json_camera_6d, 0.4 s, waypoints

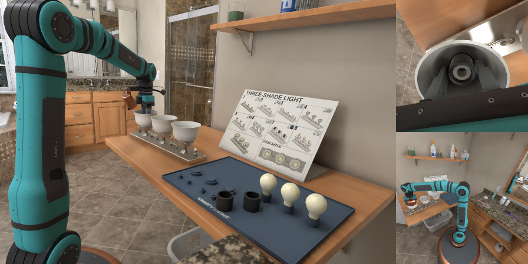R -252 -61 1165, -4 96 26, 52 25 -82, 50. Base. Camera 1156, 5 -96 -26
{"arm": {"position": [-0.252, -0.061, 1.165], "rotation": [0.855, -0.099, 0.510, 0.517, 0.245, -0.820], "gripper": 0.050}, "base": [0.000, 0.000, 0.000]}

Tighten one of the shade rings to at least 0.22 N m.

{"arm": {"position": [-0.252, -0.061, 1.165], "rotation": [0.578, -0.188, 0.794, 0.814, 0.190, -0.548], "gripper": 0.033}, "base": [0.000, 0.000, 0.000]}
